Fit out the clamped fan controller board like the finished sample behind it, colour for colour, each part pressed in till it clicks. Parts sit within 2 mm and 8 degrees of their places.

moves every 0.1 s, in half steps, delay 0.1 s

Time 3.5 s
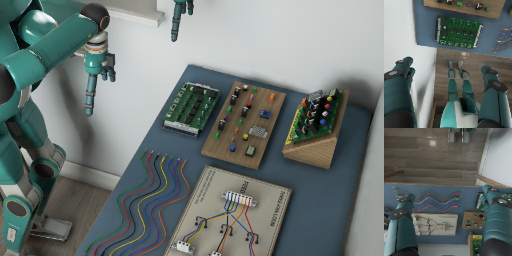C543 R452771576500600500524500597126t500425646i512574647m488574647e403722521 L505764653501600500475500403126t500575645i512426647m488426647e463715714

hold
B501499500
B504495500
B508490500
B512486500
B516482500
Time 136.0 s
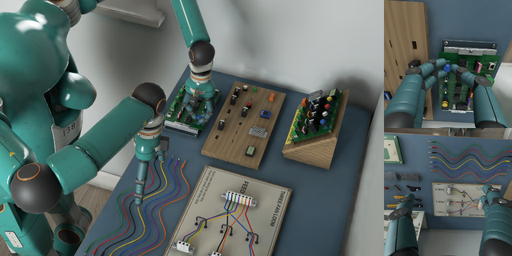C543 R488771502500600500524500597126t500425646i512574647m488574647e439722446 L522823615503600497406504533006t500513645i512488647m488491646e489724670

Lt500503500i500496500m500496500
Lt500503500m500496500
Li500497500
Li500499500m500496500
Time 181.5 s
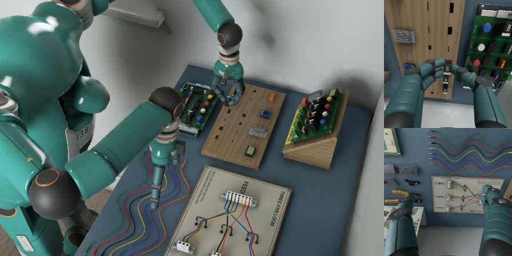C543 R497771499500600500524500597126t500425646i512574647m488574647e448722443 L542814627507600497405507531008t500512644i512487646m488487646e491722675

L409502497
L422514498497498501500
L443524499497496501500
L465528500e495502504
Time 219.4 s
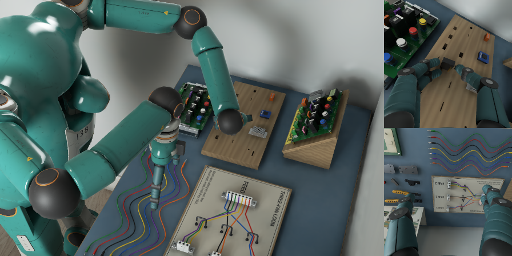C543 R497771499500600500524500597126t500425646i512574647m488574647e448722443 L548824613513565575598478502029t500524646i512477647m488478646e511745624

hold
L500486500
L500472500t500501500m500499501
L502464501496494495500e502468513
L501466503488486488500e501466522
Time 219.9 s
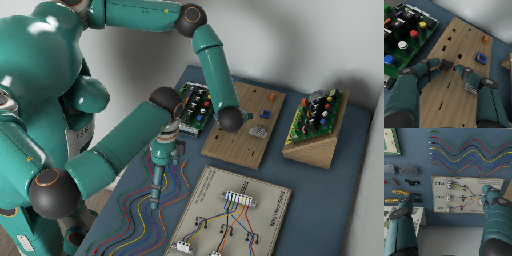C543 R497771499500600500524500597126t500425646i512574647m488574647e448721443 L548821613513565575598478502029t500524646i512477647m488478646e512743625

L501476503475470476500
L500486504462454466500
L500494507455442462500
L500494507453436465500
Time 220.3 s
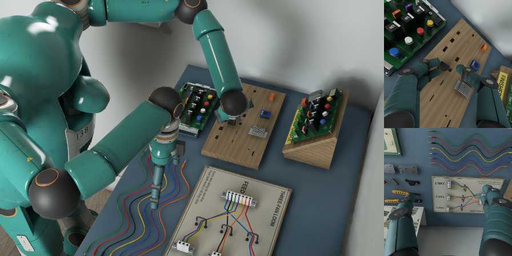C543 R497771499500600500524500597126t500425646i512574647m488574647e448722443 L548816613510576564590465527030t500524646i512477647m488477647e511737634

L502494508454432468500
L501494510455428474500
L501496510458426480500e475492566
L501498510458424484500e474494564
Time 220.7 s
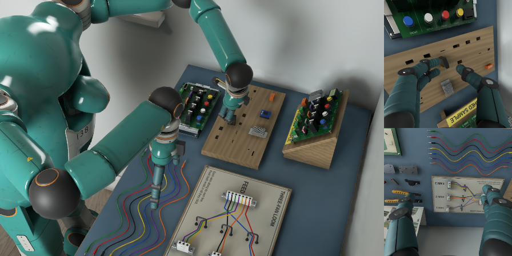C543 R497771499500600500524500597126t500425646i512574647m488574647e448722443 L548815614504592538553466577030t500525646i512477647m488477647e507735650

L501498510458422492500e471500562
L500500512460420497500e470504559
L502498513461420503500e468504553
L499504513463420508500
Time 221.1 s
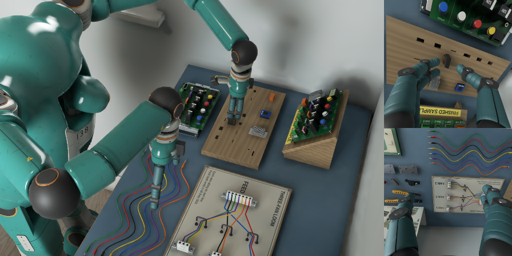C543 R497771499500600500524500597126t500425646i512574647m488574647e448721443 L549815616498600508498492600030t500525646i512477647m488477647e501735663

L501502510464422514500
L499504509464422521500
L501504510467424529500
L501504510468426534500
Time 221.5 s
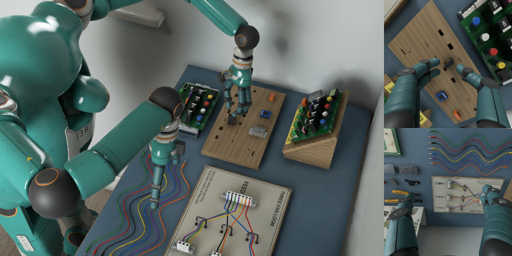C543 R497771499500600500524500597126t500425646i512574647m488574647e448721443 L548815617492597477441514580030t500525646i512477647m488477647e495738673

L501506510468426539500e484520519
L499508509470430543500e487520513
L500508507474438545500
L500508504476446544500
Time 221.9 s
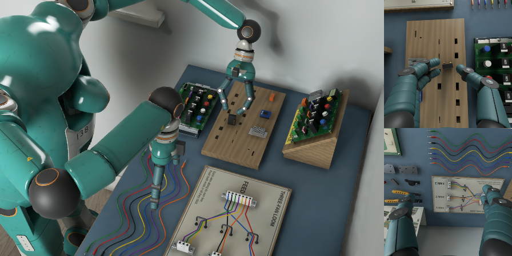C543 R497771499500600500524500597126t500425646i512574647m488574647e448722443 L549816619486584448406505533030t500525646i512477647m488477647e492743677

L501508503480458537500
L499508502485470529500
L499512502490484517500
L500516500496494507500
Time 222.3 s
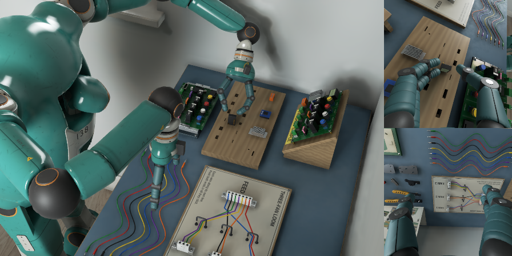C543 R497771499500600500524500597126t500425646i512574647m488574647e448721443 L549818619484571431402480502030t500525646i512477647m488477647e491749677

L500514500499498502500
hold
hold
hold
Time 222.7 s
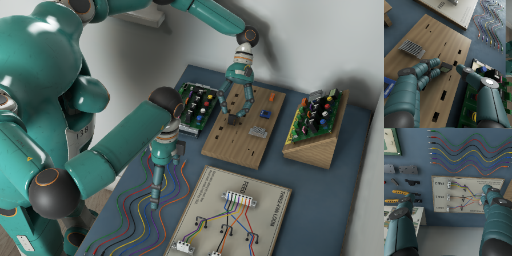C543 R497771499500600500524500597126t500425646i512574647m488574647e448721443 L549820620484569429403476500030t500525646i512477647m488477647e491751676

L500508500
L500516500
L498518499
L500516500
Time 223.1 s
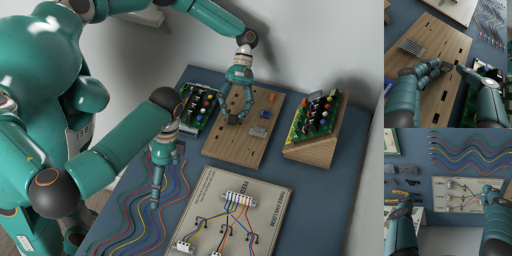C543 R497771499500600500524500597126t500425646i512574647m488574647e448721443 L549822619484569429403476500030t500525646i512477647m488477647e491752676

L500512500
L500508500
hold
hold
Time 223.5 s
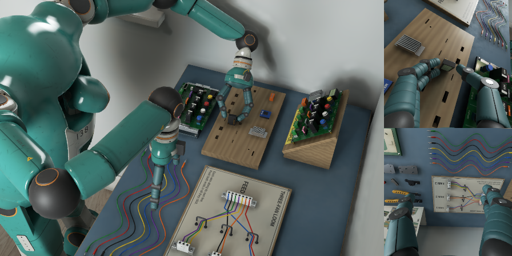C543 R497771499500600500524500597126t500425646i512574647m488574647e448721443 L549824619484569429403476500030t500525646i512477647m488477647e491754675

Lt500495500i500505500m500506500
Lt500494500i500506500
Lt500494500i500506500m500506500
Lt500494500i500506500m500506500
Lt500498499i500502499m500502499
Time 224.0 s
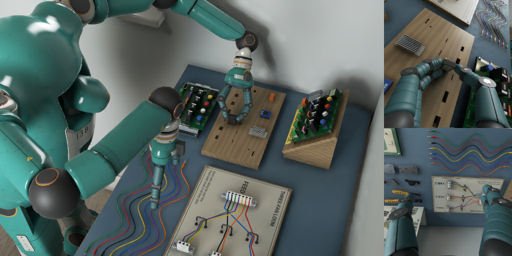C543 R497771499500600500524500597126t500425646i512574647m488574647e448721443 L549824619484569429403476500020t500520646i512482647m488482647e491754675

Lt500493497i500506497m500505497
Lt500488494i500511495m500508496
Lt500484493i500514495m500510496
Lt500486494
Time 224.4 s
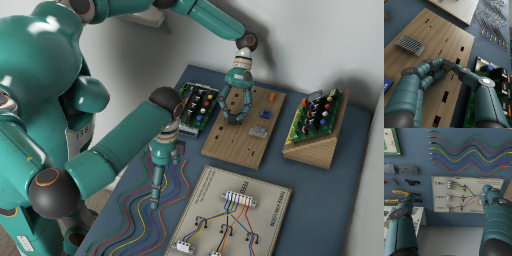C543 R497771499500600500524500597126t500425646i512574647m488574647e448721443 L549824619484569429403476500015t500517645i512482647m488488645e491754675

Lt500488495i500516494
Li500518493m500503499
Lm500502500
Lt500488496m500501500
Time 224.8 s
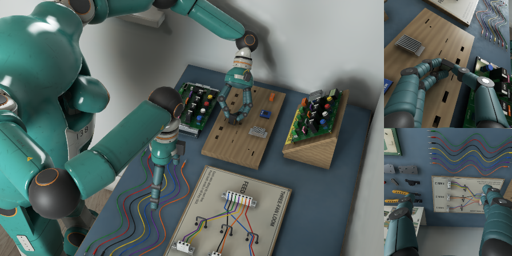C543 R497771499500600500524500597126t500425646i512574647m488574647e448721443 L549824619484569429403476500009t500515644i512481647m488495643e491754675

L500498500
L500490500
L501480498505500499500
L502482492516500493500
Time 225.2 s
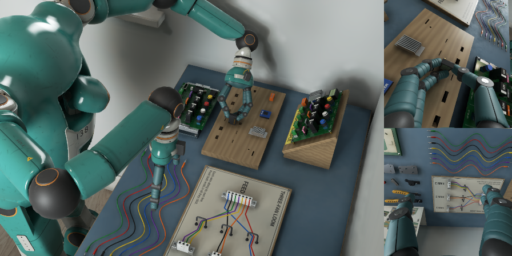C543 R497771499500600500524500597126t500425646i512574647m488574647e448721443 L549823619484569429403476500009t500514644i512481647m488495643e491753675

L501488487526500488500
L502492480532500484500
L504494477535498484500
L506496474535498484500
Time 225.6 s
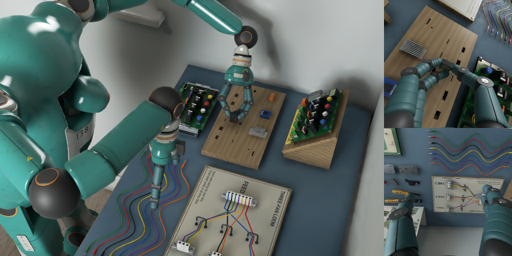C543 R497771499500600500524500597126t500425646i512574647m488574647e448721443 L549821617490581442401485496009t500514645i512481647m488495643e491745677

L507496469532500484500
L507498465534502485500
L508498463534500485500
L510498459534500485500
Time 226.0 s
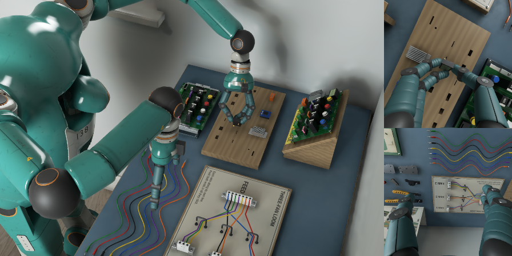C543 R497771499500600500524500597126t500425646i512574647m488574647e448721443 L551820611500594465400498493009t500514645i512481647m488495643e495738673

L510500459535500488500e537476441
L510502459536500486500
L511502458534500485500
L509502457534500485500i500519493
